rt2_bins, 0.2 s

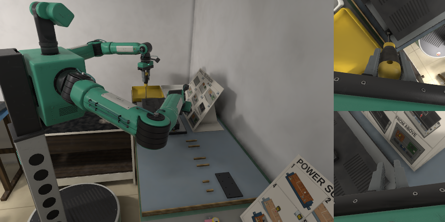R 587 -348 138, 62 36 -70, 50 -87 0, 18. L 635 78 203, 0 -1 -100, -97 -26 1, 33. Base. Camera -192 -1116 684, 58 68 -45, 77 -64 3

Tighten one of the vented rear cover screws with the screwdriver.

0 128 128 128 128 128 128 213 129 128 129 128 128 219 255 128 128 128
